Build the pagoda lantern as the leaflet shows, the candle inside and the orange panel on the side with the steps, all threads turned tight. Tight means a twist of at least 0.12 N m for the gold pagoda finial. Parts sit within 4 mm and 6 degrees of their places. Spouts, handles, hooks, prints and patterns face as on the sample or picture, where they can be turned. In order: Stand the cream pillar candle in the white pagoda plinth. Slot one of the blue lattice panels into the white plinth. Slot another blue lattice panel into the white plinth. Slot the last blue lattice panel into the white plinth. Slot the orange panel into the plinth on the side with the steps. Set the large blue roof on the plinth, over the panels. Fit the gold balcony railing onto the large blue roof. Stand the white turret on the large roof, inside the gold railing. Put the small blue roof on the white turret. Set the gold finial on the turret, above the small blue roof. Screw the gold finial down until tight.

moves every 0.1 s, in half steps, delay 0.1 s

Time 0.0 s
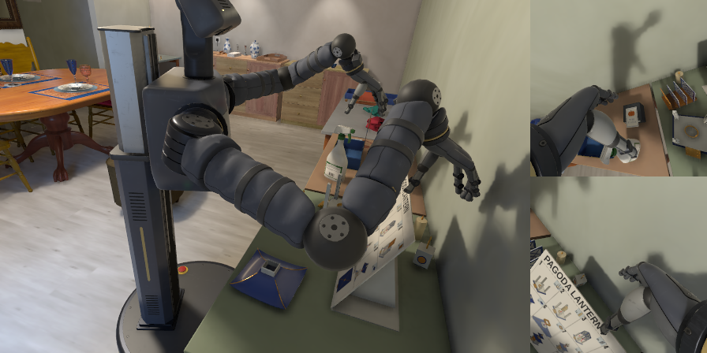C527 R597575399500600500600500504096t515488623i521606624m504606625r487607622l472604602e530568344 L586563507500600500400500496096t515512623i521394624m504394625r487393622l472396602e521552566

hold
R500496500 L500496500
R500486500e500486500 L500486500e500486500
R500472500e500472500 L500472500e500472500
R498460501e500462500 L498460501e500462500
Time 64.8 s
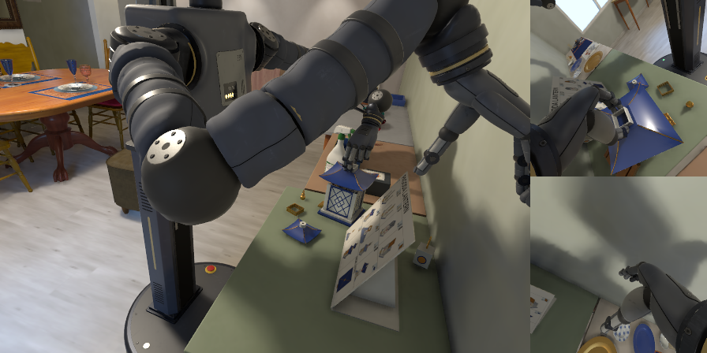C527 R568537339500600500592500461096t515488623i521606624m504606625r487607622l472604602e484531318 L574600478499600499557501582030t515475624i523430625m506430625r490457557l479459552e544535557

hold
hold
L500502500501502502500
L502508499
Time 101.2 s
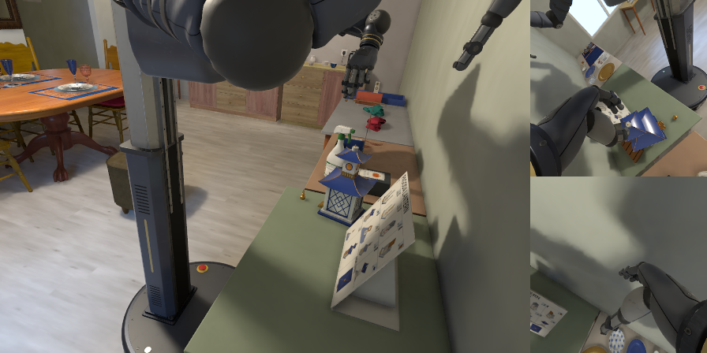C527 R580505358500600500597500474096t515488623i521606624m504606625r487607622l472604602e498499323 L566546497502600498551500586036t515479624i524428625m506428625r490460566l478461559e527496569

B489499565
R500500503 B489499570
B488499575
B488499578
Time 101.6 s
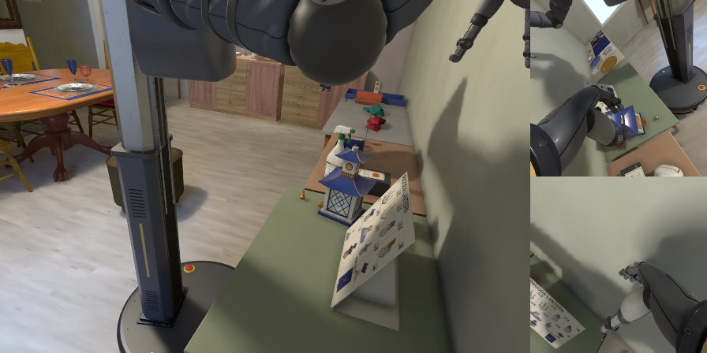C527 R592505386500600500600500494096t515488623i521606624m504606625r487607622l472604602e517498335 L550546519502600499533500594036t515479624i524428625m506428625r490460566l478461559e499496582

B487499582
B487499583
L498498501 B487499585
B487499585
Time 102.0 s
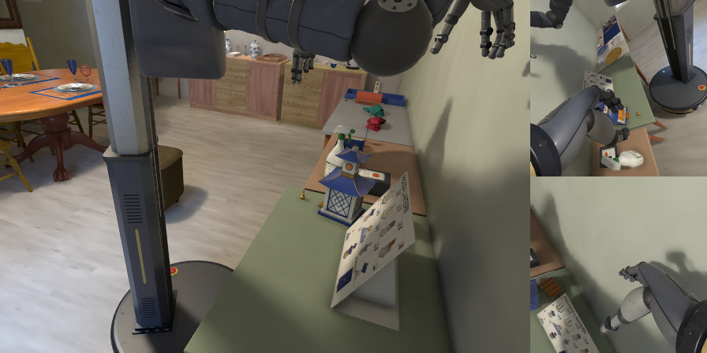C527 R598505422500600500598500518096t515488623i521606624m504606625r487607622l472604602e537499355 L526546542502600499509501600036t515479624i524428625m506428625r490460566l478461559e461496591

B487499584
B487499582
B488499580
L500500497 B488499576
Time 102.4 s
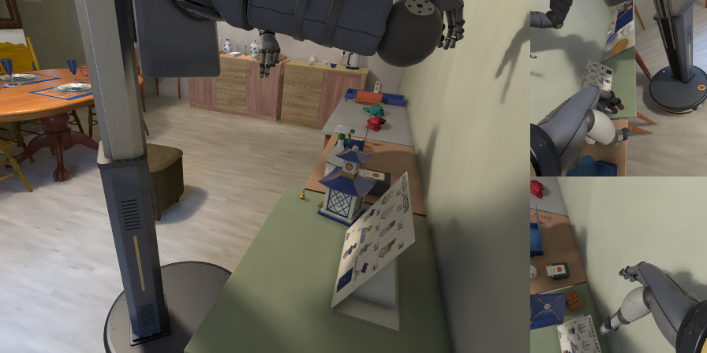C527 R595505460500600500591500542096t515488623i521606624m504606625r487607622l472604602e553499380 L495546558503600500484501599036t515479624i524428625m506428625r490460566l478461559e421496589

B489499571
B490499566
B491499561
B491499555
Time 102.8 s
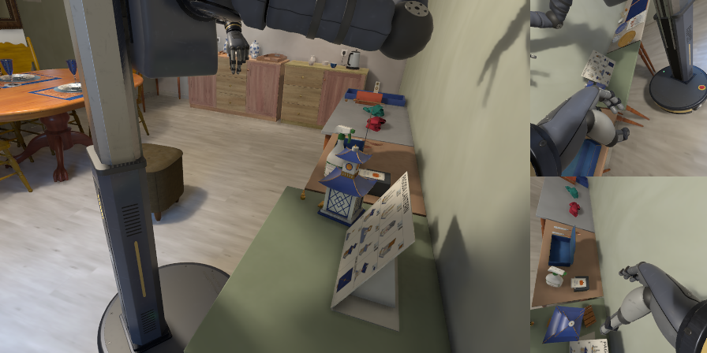C527 R585505490500600500580500560096t515488623i521606624m504606625r487607622l472604602e561498404 L467546566503600500464501593036t515479624i524428625m506428625r490460566l478461559e387496580

B492499548
R502500496 L502498499 B494500540
B495500532
L504500499 B496500524
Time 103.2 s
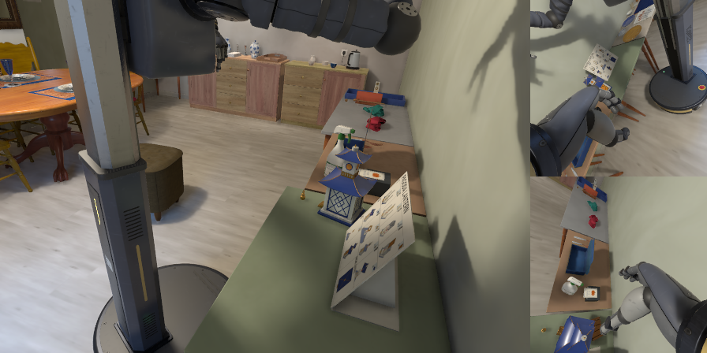C527 R575505508500600500571500570096t515488623i521606624m504606625r487607622l472604602e563499421 L448546567503600501452501588036t515479624i524428625m506428625r490460566l478461559e365496570

B497500516
R502500496
L502500499
R502500499
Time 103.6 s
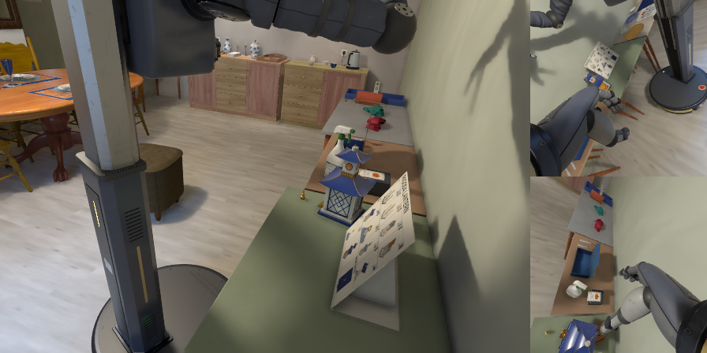C527 R572505513500600500569500573096t515488623i521606624m504606625r487607622l472604602e563499427 L443546567503600501448501586036t515479624i524428625m506428625r490460566l478461559e358496566

hold
hold
hold
hold
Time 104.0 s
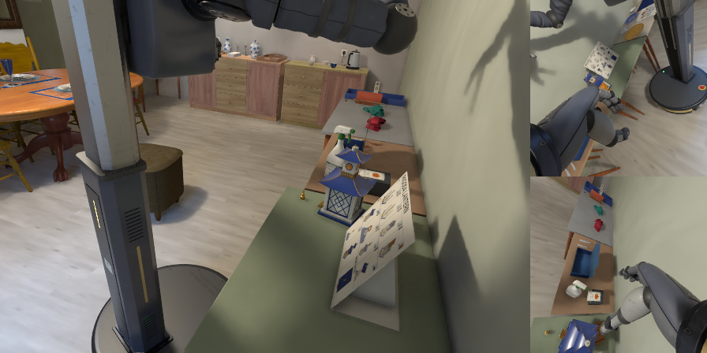C527 R572505513500600500569500573096t515488623i521606624m504606625r487607622l472604602e563499427 L444546567502600501449500586036t515479624i524428625m506428625r490460566l478461559e359497566

hold
Ri501500500m501500500r500484501l500495502
Ri502500500r500456492l502471507
Ri502500500m502500500r502438465l506442491
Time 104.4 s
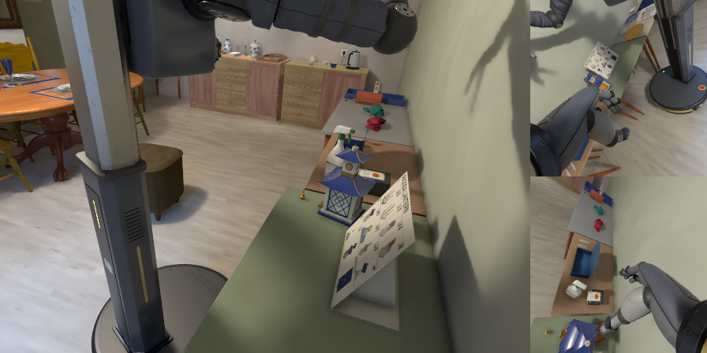C527 R572505513500600500569500573096t515488623i522605624m504606625r487597623l472601604e563499427 L444546567502600501449500586036t515479624i524428625m506428625r490460566l478461559e359497566

Rr503452448l507442463
Rr502478457l505467455
Rr501497480l501493467
Rr500500495l500500489
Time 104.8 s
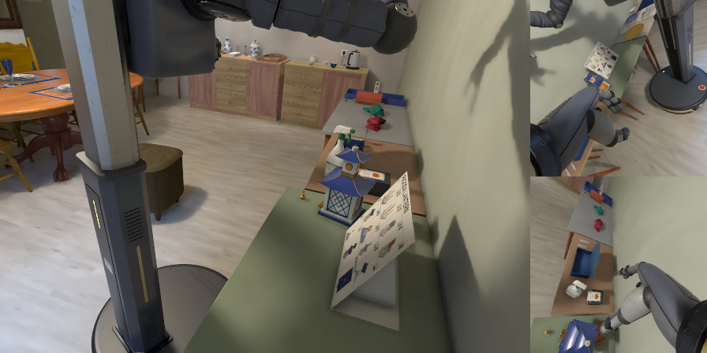C527 R572505513500600500569500573096t515488623i523606624m506606625r490539571l479538568e563499427 L444546567502600501449500586036t515479624i524428625m506428625r490460566l478461559e359497566

Rt500502501i501496501m500498500r500501496l500500495
R496512498t500511501i501486501m500489500
R493528495500498500500t500511501i500486501m500488500
R488550492500496500500t500513501i500489500m500488500
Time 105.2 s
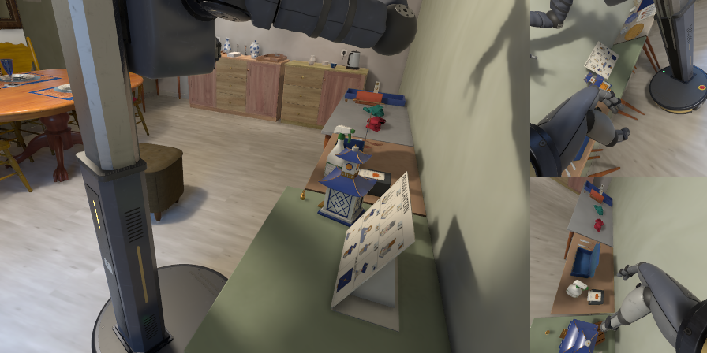C527 R572507513500600500568500573088t515494624i524596626m506600625r490540567l478539560e563499426 L444546567502600501449500586036t515479624i524428625m506428625r490460566l478461559e359497566

R482570491500496500500t500512500i500489500m500488500
R477592488500494500500t500512500i500489500m500488500
R473606486500492500500t500511500i500496500m500489500
R470614486500492500500t500504500i500496500m500495500
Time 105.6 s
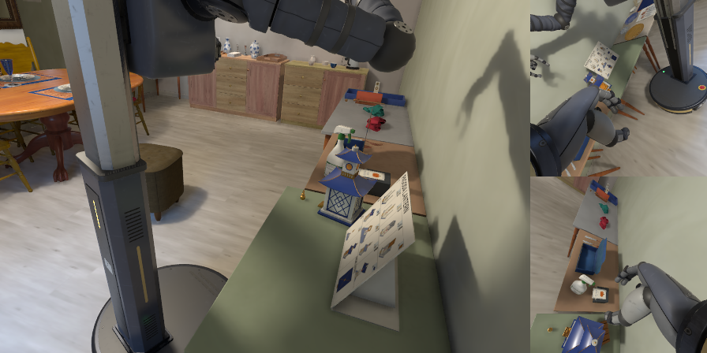C527 R568523511500600500565500576059t515509624i524582626m506585625r490540566l478539560e562506420 L444546567502600501449500586036t515479624i524428625m506428625r490460566l478461559e359497566

R470616486500492500500t500503500m500496500
R470616486500494500500m500499500e482538457
R470616486500494500500t499500500m500499500
R470616486500492500500t500502500i500498500m500498500
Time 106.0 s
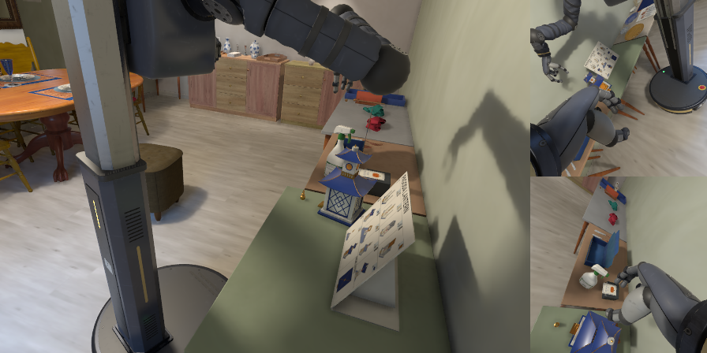C527 R562548508500600500561500579051t515513625i524580626m506580625r490540566l478539560e559516411 L444546567502600501449500586036t515479624i524428625m506428625r490460566l478461559e359497566

R470616486501492502500t500501500i500500499m500499500
R470616486501492502500
R471616485500492500500i500501500
R470616486500492500500
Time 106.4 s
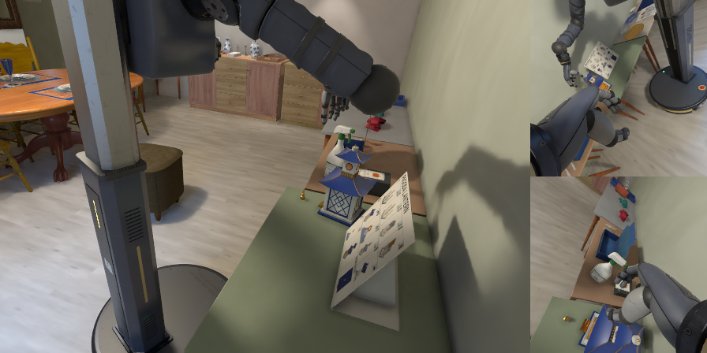C527 R555573505500600500557500582050t515514625i524579625m506579625r490540566l478539560e553525404 L444546567502600501449500586036t515479624i524428625m506428625r490460566l478461559e359497566

R470616486502494499500e474536488
R470616486502494499500
R471614485500492500500
R470614486500492500500
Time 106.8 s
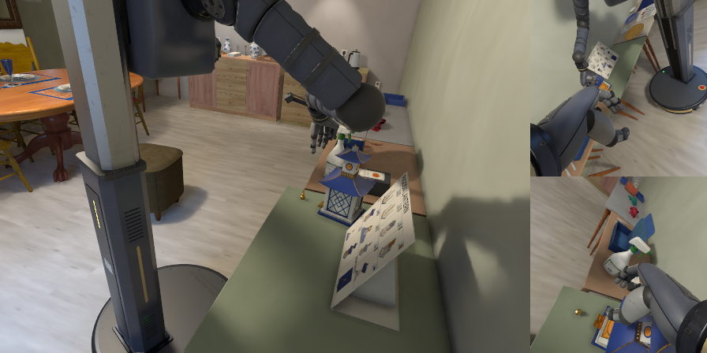C527 R549598501500600500552500585050t515514625i524580625m506579625r490540566l478539560e548533402 L444546567502600501449500586036t515479624i524428625m506428625r490460566l478461559e359497566

R470612486500494500500
R475602490500494500500
R484586493
R490564495502498499500
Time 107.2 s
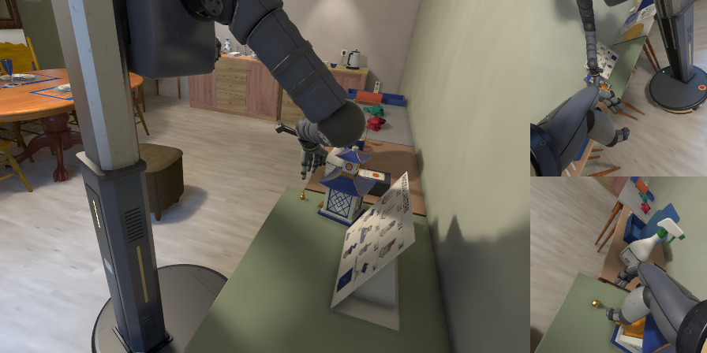C527 R543621499500600500548500588050t515514625i524580625m506579625r490540566l478539560e540542402 L444546567502600501449500586036t515479624i524428625m506428625r490460566l478461559e359497566

R493544495
R499520498
R500506500500500500500
hold
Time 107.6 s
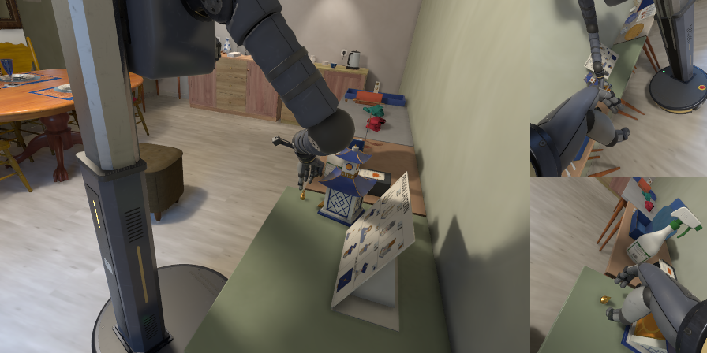C527 R542629498500600500547500588050t515514625i524580625m506579625r490540566l478539560e536546403 L444546567502600501449500586036t515479624i524428625m506428625r490460566l478461559e359497566

hold
R500512500t500503500i500497500m500497500e502498509
R501526502t500505500i500495500m500495500e498504513
R501538502500498500500t500505500i500495500m500495500
R500542500t500505500i500495500m500495500
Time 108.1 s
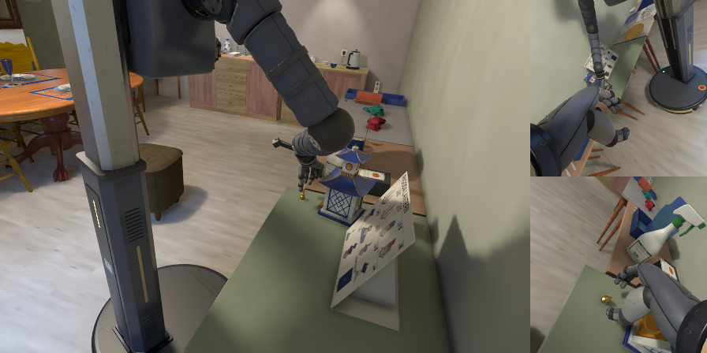C527 R542631498500600500547500588045t515516625i524577625m506576625r490540566l478539560e536547405 L444546567502600501449500586036t515479624i524428625m506428625r490460566l478461559e359496566

R499538498t500504500i500495500m500496500
R499532498t500501500i500499500m501500500
R502524499t500504499i500497499m500497499r500500499l501500499
R501516502t500502500i500499500m500499500r500500499l501500500
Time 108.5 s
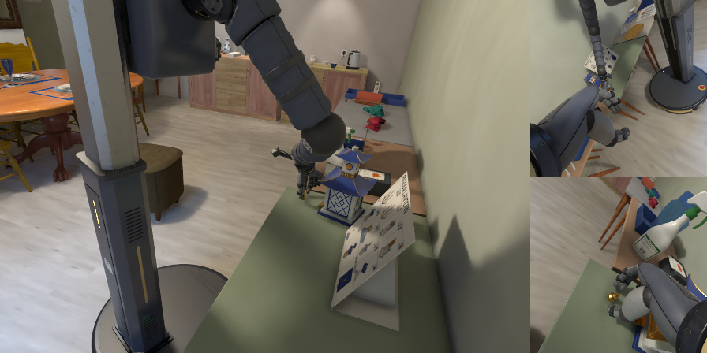C527 R542640498500600500546500589035t515521625i524571625m506571625r490540566l478539560e533550408 L444546567502600501449500586036t515479624i524428625m506428625r490460566l478461559e359497566

R500508500t500504500i500498500m500497500
Rt500507499i499496500m500497499r500500498l500501498
R500500500t499500500i500500501m500501500r500500501l500501500
Rt500498500i500501500m500501500r500500501l500500501
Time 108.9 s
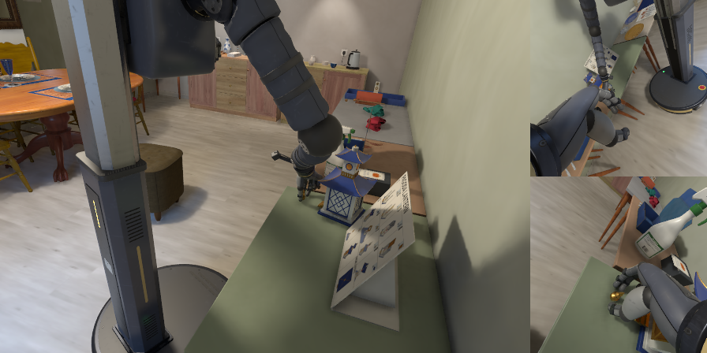C527 R542642498500600500546500589028t515525624i524569625m506569625r490540565l479539559e532551409 L444546567502600501449500586036t515479624i524428625m506428625r490460566l478461559e359497566

Rt500502501i500497500m500497501
Rt500511500i500488499m500489500
Ri500488500m500488500
Rt500504499i500498499m500498499r500500499l500500499
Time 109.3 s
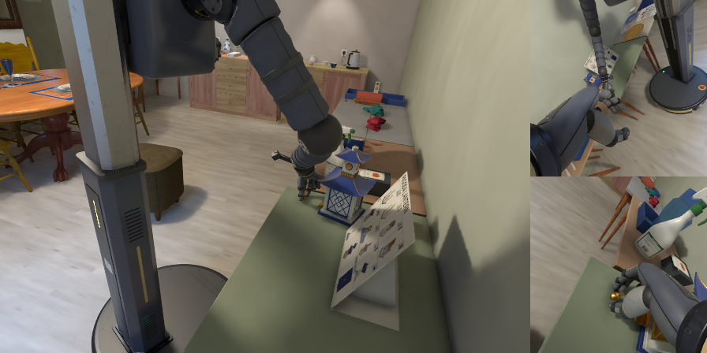C527 R542642498500600500546500589016t515531625i524562625m506563625r490540566l479539560e532551409 L444546567502600501449500586036t515479624i524428625m506428625r490460566l478461559e359497566

Rt501507498i499498499m500498499r500500497l500500498
Rt501512496i499497498m500497498l501500497
Rt501510497i499495499r500500497
Ri499494498m500495498r500500497l501501497
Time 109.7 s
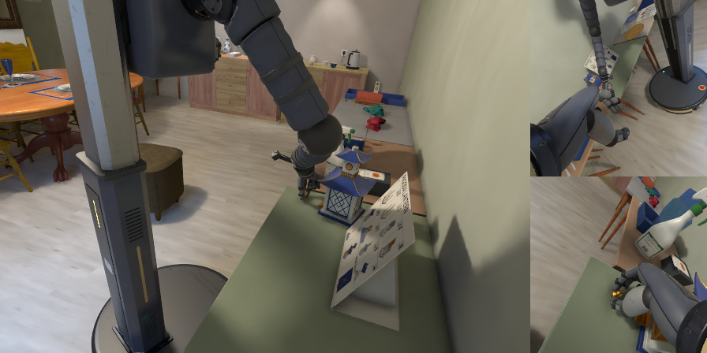C527 R542642498500600500546500589012t515535624i523562625m506562625r490540564l479539558e532551409 L444546567502600501449500586036t515479624i524428625m506428625r490460566l478461559e359497566

Rr500500497
Rr500500497l500500498
Rr500500497l500500498
R500496500
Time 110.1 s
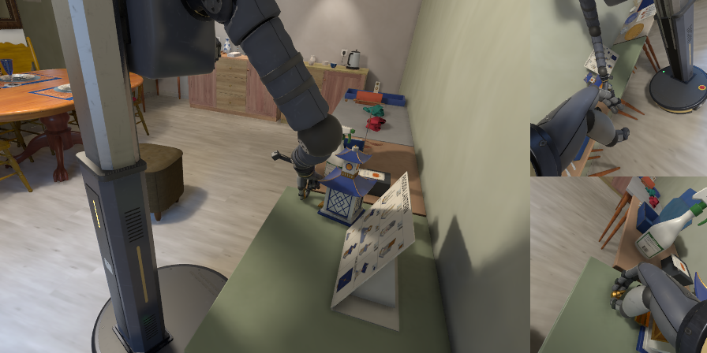C527 R542642498500600500546500589011t515534624i523561625m506561625r490540560l479540555e532551409 L444546567502600501449500586036t515479624i524428625m506428625r490460566l478461559e359497566

R500482500r500501497l500501498
R500464500500498500500
R502438499500490500500
R506416495500478500500r500501499l500501498
